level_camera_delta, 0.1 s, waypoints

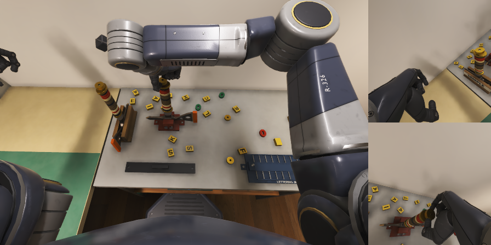R -65 384 367, 0 100 0, 44 0 90, 12, tips 18 28 106, 17 65 108, 7 45 63, -10 43 56, -22 41 51. L -490 326 327, 9 100 -2, -19 0 -98, 26, tips 16 -19 107, 16 -75 108, 6 -44 74, -10 -40 66, -21 -39 59. Base. Head 1 60. Camera 1404, 0 87 50, 100 0 0

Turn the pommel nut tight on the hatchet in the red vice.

R500500500500498500488t501505498i501492497m500500500r500500500l501499501 L501499500500500500501t500500501i500500500m500500500r500500500l500500499 B500500500 E502499
